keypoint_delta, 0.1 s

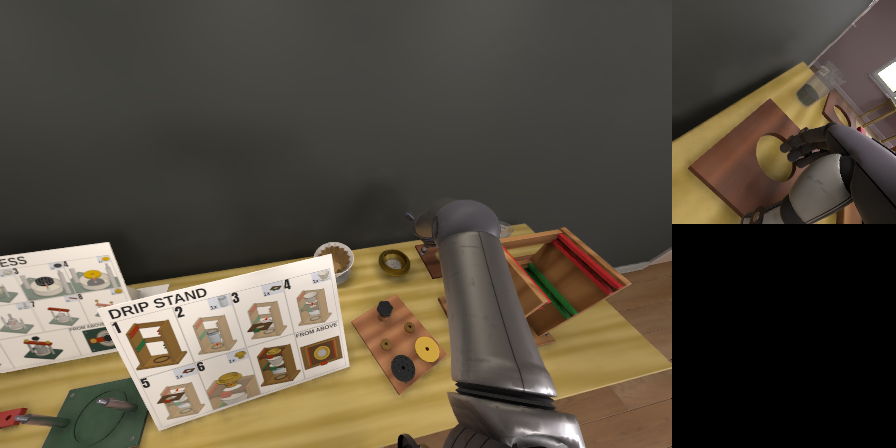R 332 645 499, -2 99 10, 98 0 20, 68, tips 13 -1 105, 18 79 105, 3 79 105, -10 80 102. Base. Head -11 46. Camera 697, 0 72 70, 100 0 0

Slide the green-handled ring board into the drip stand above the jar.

R499521500504500501495501499t500500500m500500500r500500500 B500500500
